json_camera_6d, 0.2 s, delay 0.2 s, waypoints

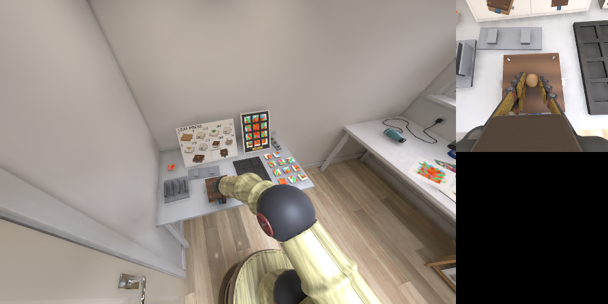R -59 213 967, -15 21 97, 97 -17 18, 30. Base. Camera 925, 0 -68 -73
{"arm": {"position": [-0.059, 0.213, 0.967], "rotation": [-0.206, -0.962, 0.182, 0.968, -0.172, 0.184], "gripper": 0.030}, "base": [0.000, 0.000, 0.000]}

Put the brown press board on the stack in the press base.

{"arm": {"position": [-0.059, 0.214, 0.968], "rotation": [-0.209, -0.961, 0.181, 0.967, -0.176, 0.184], "gripper": 0.042}, "base": [0.000, -0.001, 0.000]}
